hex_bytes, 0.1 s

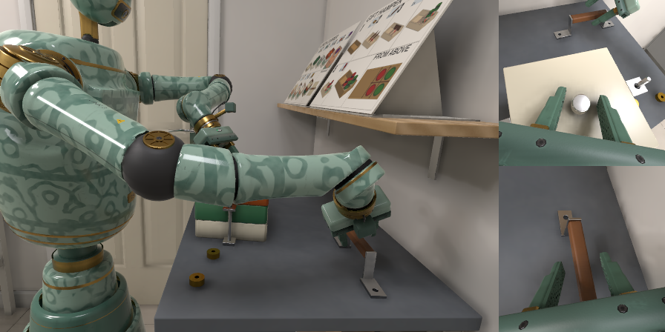R 233 267 581, 32 75 58, 91 -41 1, 50. L -25 178 756, 60 69 -40, -56 0 -83, 44. Base. Camera 335, 1 22 98, 100 -4 0

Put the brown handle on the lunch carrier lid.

7F87F982E8008008008BE81E7FE7C880080080099F800800800
